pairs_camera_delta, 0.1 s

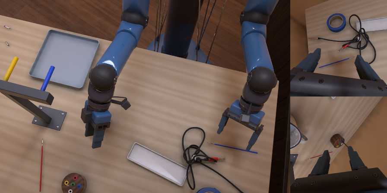R -169 136 834, -23 86 46, 52 51 -68, 50. L 300 137 857, -16 83 54, -77 -45 46, 94. Base. Camera 1004, 0 -35 -94

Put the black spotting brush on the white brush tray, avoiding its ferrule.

R: position x=-6 y=+20 z=-9 rotation rx=+3.0 ry=-13.6 rz=-3.5 | L: position x=+0 y=+0 z=+0 | base forward=+0 left=+0 turn_left=+0.0
